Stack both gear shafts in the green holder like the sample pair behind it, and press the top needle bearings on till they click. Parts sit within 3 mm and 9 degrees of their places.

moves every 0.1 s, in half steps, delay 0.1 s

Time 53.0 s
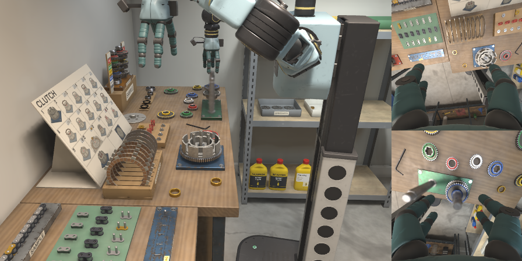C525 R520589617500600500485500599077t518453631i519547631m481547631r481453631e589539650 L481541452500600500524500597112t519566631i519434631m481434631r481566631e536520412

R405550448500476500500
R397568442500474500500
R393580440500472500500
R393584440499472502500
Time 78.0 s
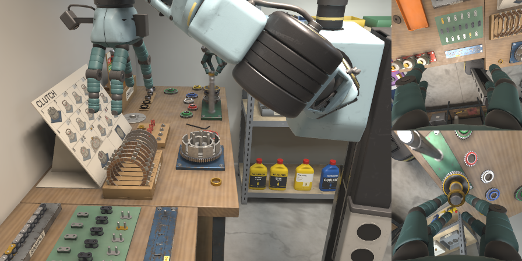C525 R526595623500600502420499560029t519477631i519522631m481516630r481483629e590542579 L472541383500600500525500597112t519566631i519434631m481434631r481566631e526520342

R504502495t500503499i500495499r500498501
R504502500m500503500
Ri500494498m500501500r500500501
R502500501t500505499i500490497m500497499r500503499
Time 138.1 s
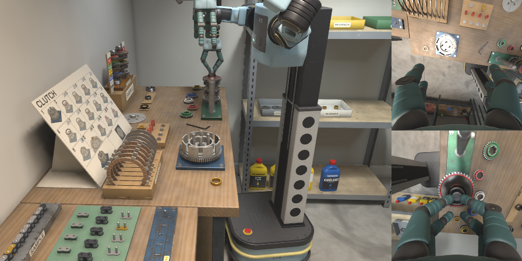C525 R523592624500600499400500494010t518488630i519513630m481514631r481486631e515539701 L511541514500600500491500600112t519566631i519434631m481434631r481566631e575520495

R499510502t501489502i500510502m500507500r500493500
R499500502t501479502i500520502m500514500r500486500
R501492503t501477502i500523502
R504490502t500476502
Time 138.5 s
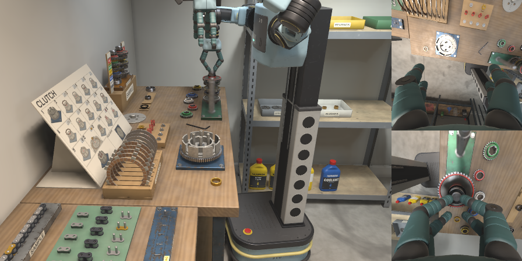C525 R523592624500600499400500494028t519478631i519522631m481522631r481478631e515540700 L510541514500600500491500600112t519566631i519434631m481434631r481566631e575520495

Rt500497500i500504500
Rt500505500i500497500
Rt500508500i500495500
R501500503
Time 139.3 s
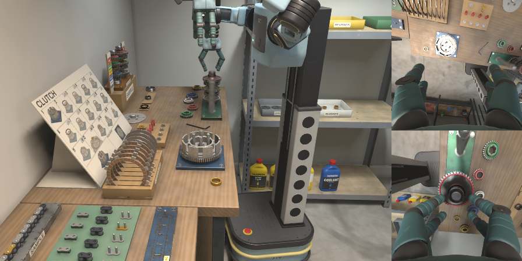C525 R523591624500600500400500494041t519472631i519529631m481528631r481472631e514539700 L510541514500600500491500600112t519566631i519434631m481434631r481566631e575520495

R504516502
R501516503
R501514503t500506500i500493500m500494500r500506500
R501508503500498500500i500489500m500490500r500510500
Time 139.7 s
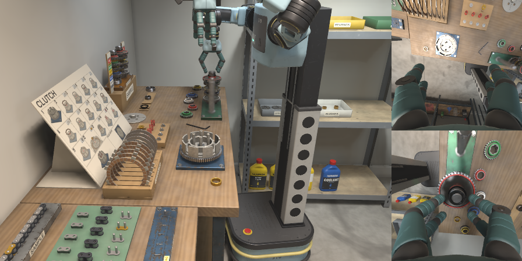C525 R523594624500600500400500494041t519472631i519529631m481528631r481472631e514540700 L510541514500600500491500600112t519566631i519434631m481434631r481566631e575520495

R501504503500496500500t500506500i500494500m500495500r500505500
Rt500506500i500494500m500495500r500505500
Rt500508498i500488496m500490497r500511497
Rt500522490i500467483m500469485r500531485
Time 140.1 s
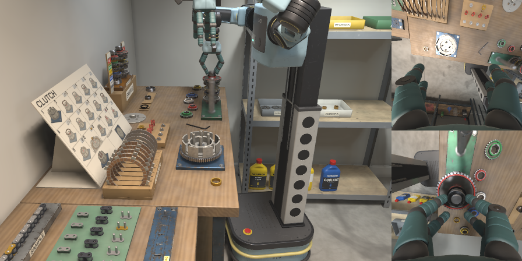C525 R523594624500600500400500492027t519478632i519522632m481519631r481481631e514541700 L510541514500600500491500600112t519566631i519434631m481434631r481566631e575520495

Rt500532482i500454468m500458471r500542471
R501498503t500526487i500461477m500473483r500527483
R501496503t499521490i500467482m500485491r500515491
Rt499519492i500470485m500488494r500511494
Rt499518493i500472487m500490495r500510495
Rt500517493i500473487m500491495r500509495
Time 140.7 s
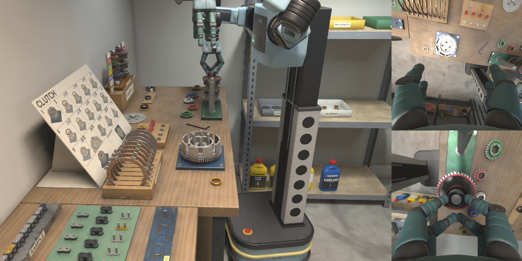C525 R523595624500600500400500492025t518479630i519520631m481506626r481495626e514541700 L510541514500600500491500600112t519566631i519434631m481434631r481566631e575520495

Rt500517494i500473488
Rm500491496r500509496
hold
Rt500513496i500480492m500493497r500507497
Rt500505499i500493498m500498499r500502499
Rt500499500i500501500m500501500r500499500
Rt500497500i500503500m500503500r500497500
Rt500495500i500505500m500505500r500495500
Rt500493500i500507500m500514503r500486503
Rt500496500i500505500m500516504r500484504
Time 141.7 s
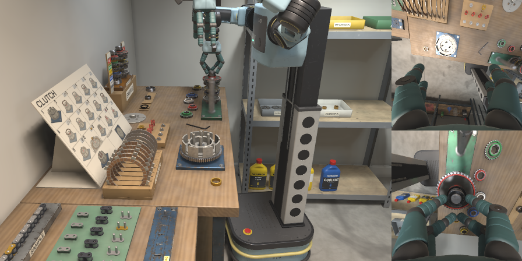C525 R523594624500600500400500492034t519474631i519524631m481510626r481490627e514541700 L510541514500600500491500600112t519566631i519434631m481434631r481566631e575520495

Rt500499500i500502500m500514504r500486504
R502496501t500497500i500505500m500513502r500487502
R501478503m500510501r500490501
R497462507t500497500
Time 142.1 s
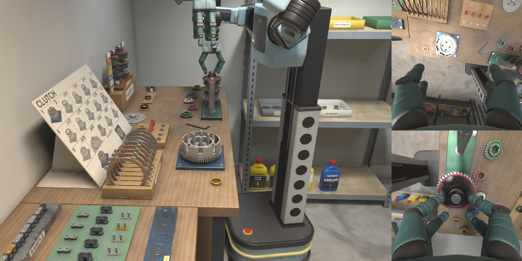C525 R523594624500600500400500492043t519470631i519529631m481527631r481473631e514540700 L510541514500600500491500600112t519566631i519434631m481434631r481566631e575520495

R477456522499498502500t500498500r500496500
R453464540
R423488562500498500500
R402510578500498500500m500501500
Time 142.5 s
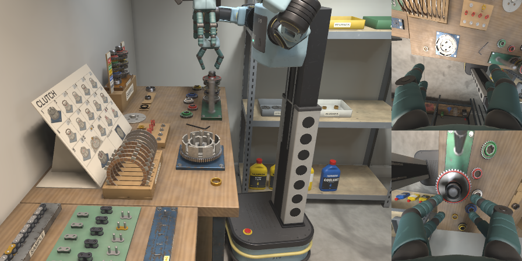C525 R519588627500600500400500491048t519468631i519532631m481531631r481468631e517539705 L510541514500600500491500600112t519566631i519434631m481434631r481566631e575520495

R388530590500498500500
R384542594e537520563
R383548596502496501500e535516553
R383550596
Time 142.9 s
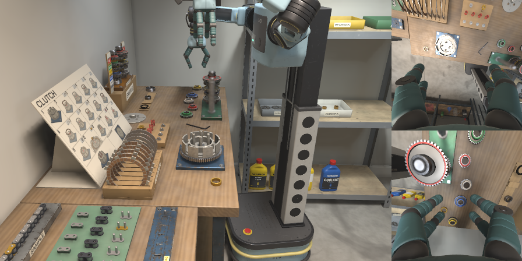C525 R502592639501600499400501490048t519468631i519532631m481532631r481468631e522542715 L510541514500600500491500600112t519566631i519434631m481434631r481566631e575520495

R383550596501496503500
R382550595
R382550595
R382552595501498503500
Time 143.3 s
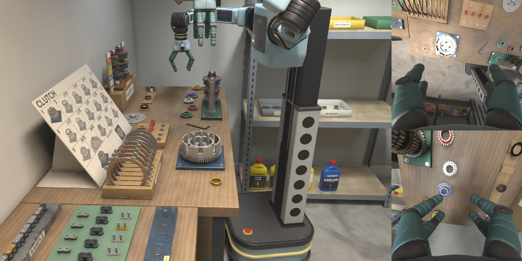C525 R484600653501600499401501488048t519468631i519532631m481532631r481468631e525545719 L510541514500600500491500600112t519566631i519434631m481434631r481566631e575521495

R382550593501496503500
R382550593
R382550593501496503500
R385554593e473514459
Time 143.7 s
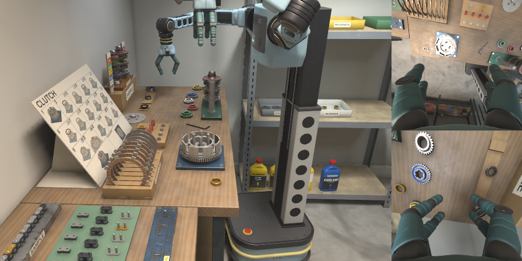C525 R466607667501600499401501487048t519468631i519532631m481532631r481468631e524548717 L510541514500600500491500600112t519566631i519434631m481434631r481566631e575521495

R389566588501496503500
R402576580
R427578559
R455572536
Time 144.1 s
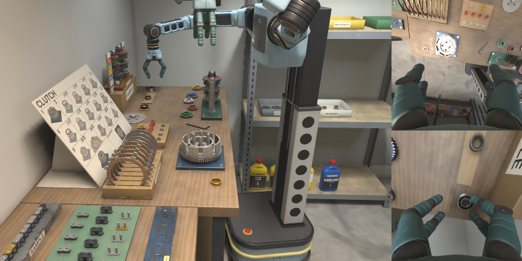C525 R449617680502600499401501485048t519468631i519532631m481532631r481468631e519552708 L510541514500600500491500600112t519566631i519434631m481434631r481566631e575520495

R480552519
R494530508
hold
hold
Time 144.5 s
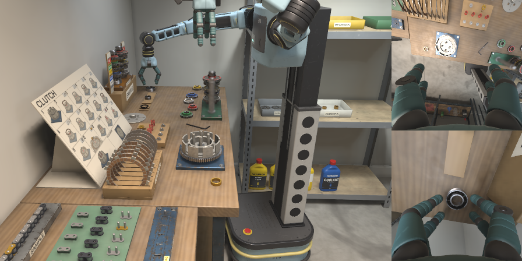C525 R445625684501600499401500485048t519468631i519532631m481532631r481468631e517555705 L510541514500600500491500600112t519566631i519434631m481434631r481566631e576520495

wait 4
R503498499
hold
hold
R503514499
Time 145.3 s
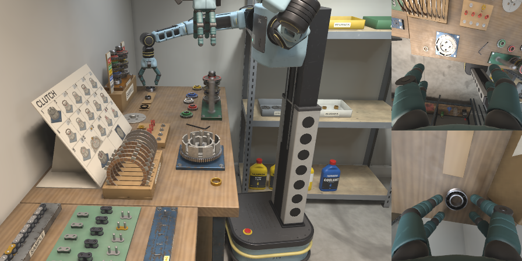C525 R445626684500600500401500485048t519468631i519532631m481532631r481468631e517555705 L510541514500600500491500600112t519566631i519434631m481434631r481566631e575520495

R504532500
R504544500
R504546500t500506500i500494500m500494500r500506500
R503534499502498501500t500512500i500488500m500488500r500512500
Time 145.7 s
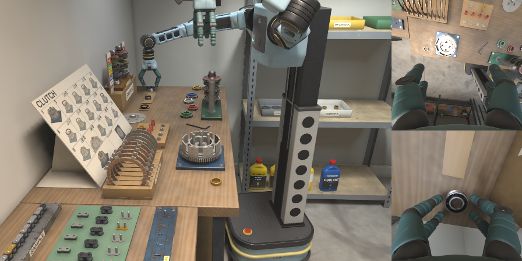C525 R445630683500600500401500485048t519468631i519532631m481532631r481468631e517557703 L510541514500600500491500600112t519566631i519434631m481434631r481566631e575520495

R504520502502496501500t500506500i500494500m500495500r500505500
R502508501t500510497i500483495m500484496r500516496
Rt500524489i500462480m500461481r500539481
Rt500537478i500447459m500446459r500553459
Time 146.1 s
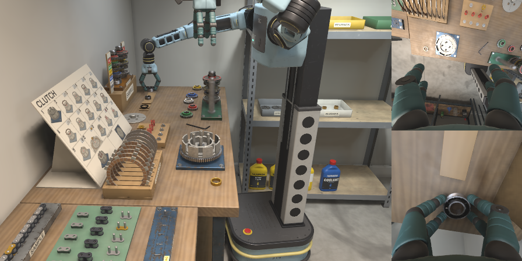C525 R445633683500600500401500483033t519475630i519525631m481526631r481474631e517558702 L510541514500600500491500600112t519566631i519434631m481434631r481566631e575520495

Rt499538477i500447456m500446456r500554456
Rt499536478
Rt498535479
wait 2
R504482502
R505460498
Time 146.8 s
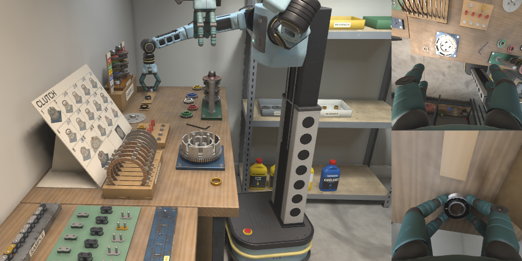C525 R445633683500600500401500483029t519478629i519523630m481524630r481476630e517558702 L510541514500600500491500600112t519566631i519434631m481434631r481566631e575520495

R519428482
R535406461499498502500e510456540
R558404436e515452544
R576414416498498499500
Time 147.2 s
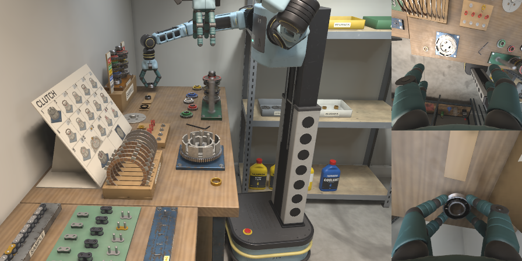C525 R447624680499600500402499483029t519478629i519523630m481524630r481476630e519553708 L510541515500600500491500600112t519566631i519434631m481434631r481566631e576520495

R587432401498498499500
R595444394499498497500
R596452392
R596454390499498497500
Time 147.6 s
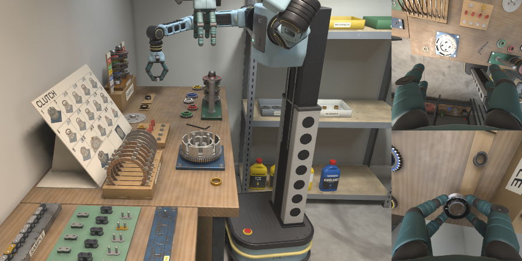C525 R460613666499600500402499482029t519478629i519523630m481524630r481476630e521549712 L510541514500600500491500600112t519566631i519434631m481434631r481566631e575520495

R599454389
R599454389498496499500e483480475
R599454389
R597456388
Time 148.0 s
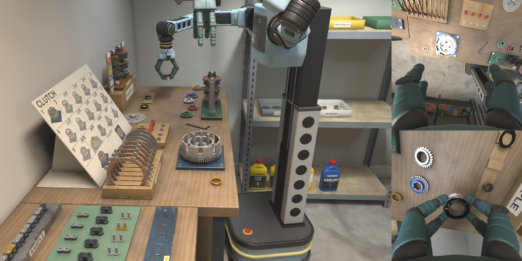C525 R474606649499600500402499480029t519478629i519523630m481524630r481476630e519546710 L510541514500600500491500600112t519566631i519434631m481434631r481566631e575520495

R597456388
R597456388499498497500
R597456388
R597456388501496498500
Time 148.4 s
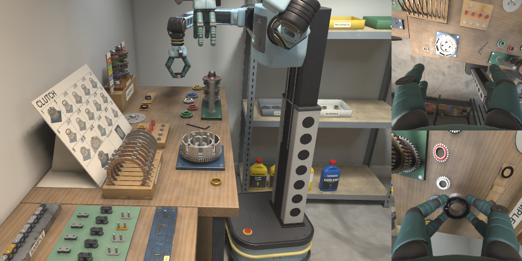C525 R488600632499600500402499479029t519478629i519523630m481524630r481476630e515544702 L510541514500600500491500600112t519566631i519434631m481434631r481566631e575520495

R596456390
R598456391e475476410
R598458391498498499500e480478405
R598460391e486472397
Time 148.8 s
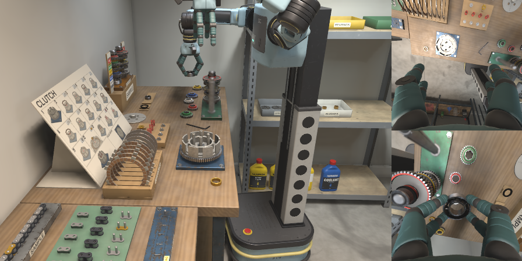C525 R502594615499600501402500478029t519478629i519523630m481524630r481476630e511541689 L510541514500600500491500600112t519566631i519434631m481434631r481566631e575520495

R597466393498498499500t499535480m501447456e491482390
R591472397498498499500e498482389
R575488418
R553502441498498499500
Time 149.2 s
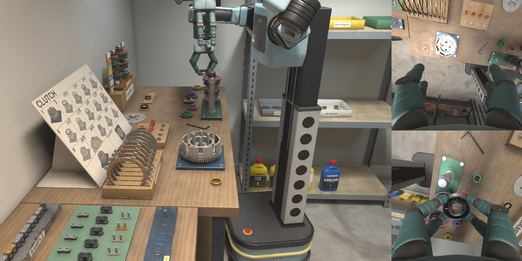C525 R516589598500600501403500477029t520478629i519523630m481524630r481476630e510538672 L510541514500600500491500600112t519566631i519434631m481434631r481566631e575520495

R532508468
hold
hold
hold
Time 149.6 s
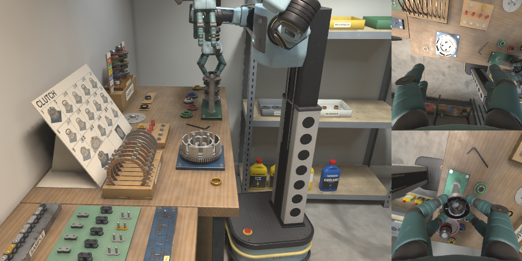C525 R521590592500600500403500476029t520478629i519523630m481524630r481476630e510538668 L510541514500600500491500600112t519566631i519434631m481434631r481566631e575520495

hold
hold
R505502504
R506506507
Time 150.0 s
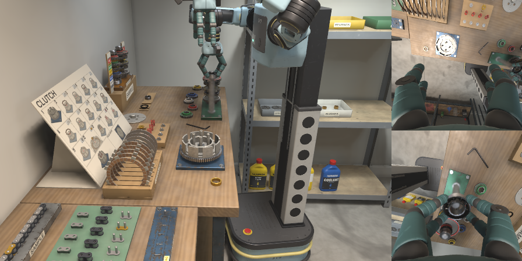C525 R521590592500600500403500476029t520478629i519523630m481524630r481476630e510538668 L510541514500600500491500600112t519566631i519434631m481434631r481566631e575520495

R505510509
R504512506
R503512503
R503512503t498534481i501448456m501447455r501553456
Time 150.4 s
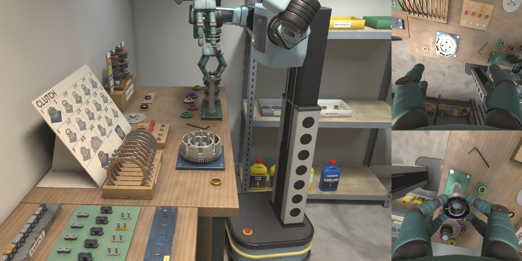C525 R522592593500600500403500476029t520478629i519523630m481524630r481476630e510539669 L510541514500600500491500600112t519566631i519434631m481434631r481566631e575520495

hold
hold
Ri501448457m501447455r501553456
Ri501448457m501447455r501553456
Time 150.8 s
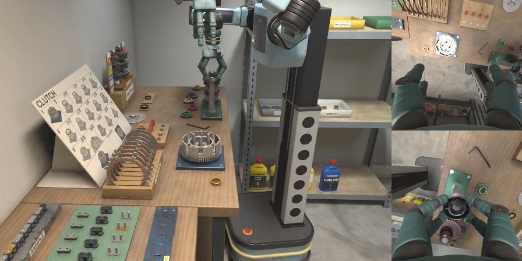C525 R522593593500600500403500476029t520478629i519523630m481524630r481476630e510540669 L510541514500600500491500600112t519566631i519434631m481434631r481566631e575520495

Ri501448457m501447455r501553456
Ri501448457m501447455r501553456
Ri501448457m501447455r501553456
Ri501448457m501447455r501553456
Ri501448457m501447455r501553456
Ri501448457m501447455r501553456
Ri501448457m501447455r501553456
Ri501448457m501447455r501553456
Ri501448457m501447455r501553456
Ri501448457m501447455r501553456
Ri501448457m501447455r501553456
Rt498534482i501448457m501447455r501553456
R501502503i502448457m501447455r501553456
R501508503503500503500i502448457m501447455r502553456
R503512503i502448457m502447455r502552456
R503512503i502448457m502447455r502552456
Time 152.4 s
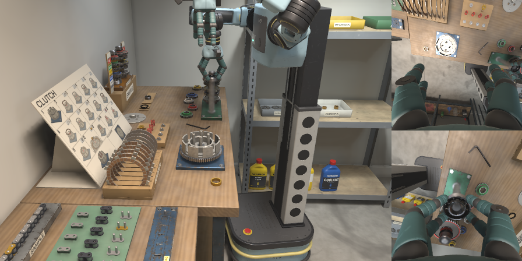C525 R522594593499600501403499476029t519478629i519523630m481524630r481476630e510540668 L510541514500600500491500600112t519566631i519434631m481434631r481566631e575520495

R501510503i502448457m502447455r502552456
Ri502448457m502447455r502552456
Ri502448457m502447455r502552456
R504500502i502448457m502447455r502552456
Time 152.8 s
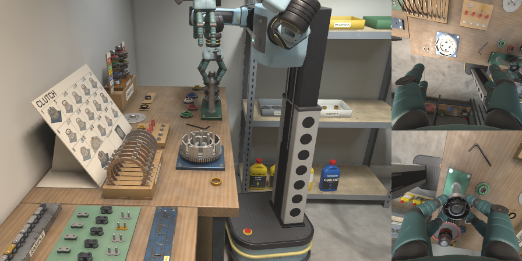C525 R522595593499600501403499476029t519478629i519523630m481524630r481476630e510541668 L510541514500600500491500600112t519566631i519434631m481434631r481566631e575520495

Ri502448457m502447455r502552456
R505502504i502448457m502447455r502552456
Ri502448457m502447455r502552456
R503504503i502448457m502447455r502552456
R501508503i502448457m502447455r502552456
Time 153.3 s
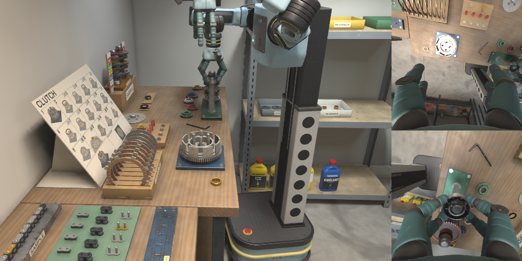C525 R522595593499600501403499476029t519478629i519523630m481524630r481476630e510541668 L510541514500600500491500600112t519566631i519434631m481434631r481566631e575520495

R501512503i502448457m502447455r502552456
R501514503i502448457m502447455r502552456
Ri502448457m502447455r502552456
Ri502448456m502447454r502552455
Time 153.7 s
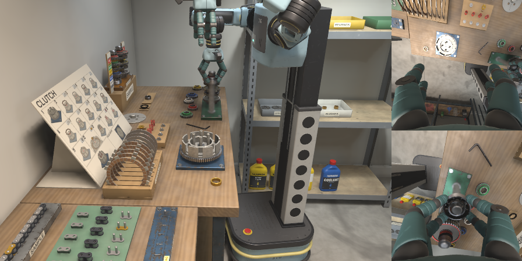C525 R522596593498600501403499476029t519478629i519523630m481524630r481476630e510541668 L510541514500600500491500600112t519566631i519434631m481434631r481566631e575520495

Ri502448456m502447454r502552455
Ri502448457m502447455r502552456
Ri502448457m502447455r502552456
Ri502448457m502447455r502552456
R501516503i502448457m502447455r502552456
R501528503i502448457m502447455r502552456
R501544503i502448457m502447455r502552456
R501558503i502448457m502447455r502552456
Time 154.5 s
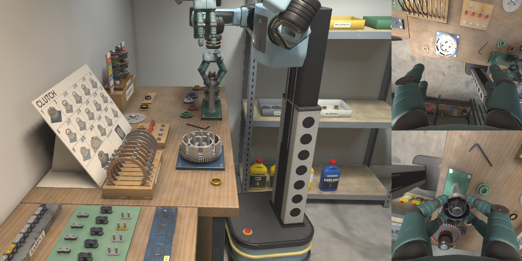C525 R522598593498600501403499476029t519478629i519523630m481524630r481476630e510542668 L510541514500600500491500600112t519566631i519434631m481434631r481566631e575520495

R501566503i502448457m502447455r502552456
R501570503i502448457m502447455r502552456
R501568503i502448457m502447455r502552456
R501566503i502448457m502447455r502552456
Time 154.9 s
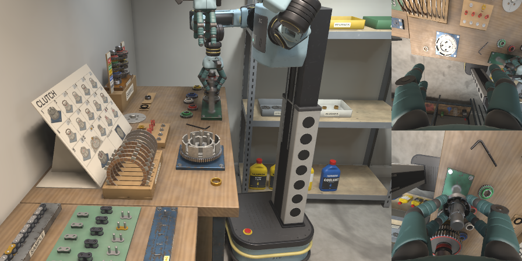C525 R522606593498600501403499476029t519478629i519523630m481524630r481476630e510546668 L510541514500600500491500600112t519566631i519434631m481434631r481566631e575520495

R503554503t499519493i502467484m502466483r502533483
R501536503t500501500i500501500m500501500r500501500
R501520503t500498500i500502500m500502500r500498500
Rt500496500i500504500m500504500r500496500
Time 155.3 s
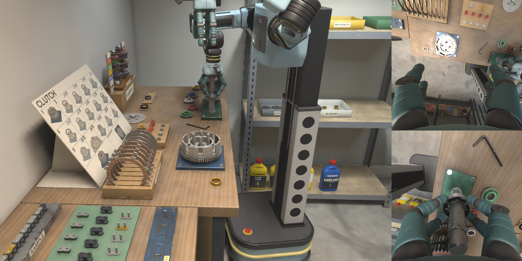C525 R522611593498600501403499476034t520476629i519526630m481527630r481474630e510549668 L510541514500600500491500600112t519566631i519434631m481434631r481566631e575520495

hold
Rt500498500i500502500m500502500r500498500
Rm500501500
hold
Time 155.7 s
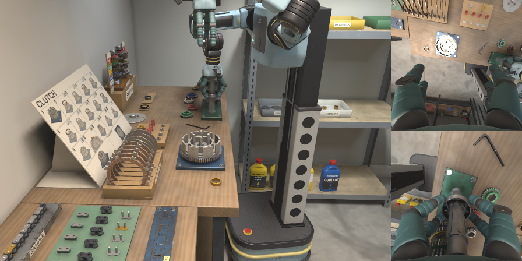C525 R522612593499600501403499476040t520473629i519528630m481529630r481471630e510549668 L510541514500600500491500600112t519566631i519434631m481434631r481566631e575520495

hold
Rt500498500i500502500m500501500r500499500
Rt499497501
R503490503i500502501m500502501r500498501
R503472503498500499500
R503440503496500498500t500499501e498472510
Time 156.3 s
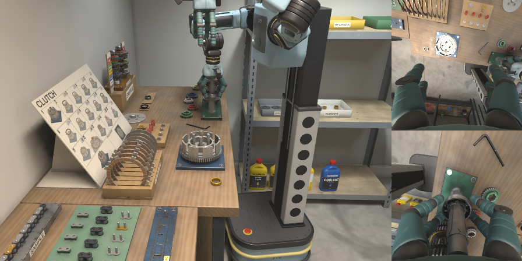C525 R522611593499600501403499476045t519470630i519531631m481531631r481469631e510549668 L510541514500600500491500600112t519566631i519434631m481434631r481566631e575520495

R501406503t500499501i500501500e497456507
R500386504e499442506
R499384506
R489402524
